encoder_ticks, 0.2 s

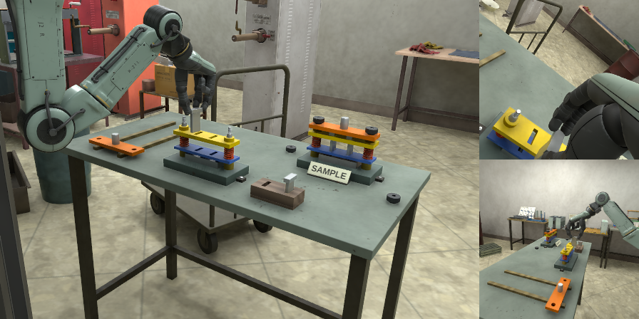R joints -21 -10 143 14 -95 -16, 397 191 197, 5 3 -100, 74 67 6, 32, tips 20 29 149, 30 76 149, 8 83 151, -14 52 67. Torso joints 708. Base. Camera 218 -998 507, 24 90 -36, 97 -24 4
1814,1939,3670,2204,971,1864,32,20,29,149,30,76,149,8,83,151,-14,52,67,708,0,0,2048

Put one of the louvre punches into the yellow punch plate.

1766,1971,3636,2178,984,1901,17,18,44,145,30,75,149,8,70,146,-14,52,67,708,0,0,2048
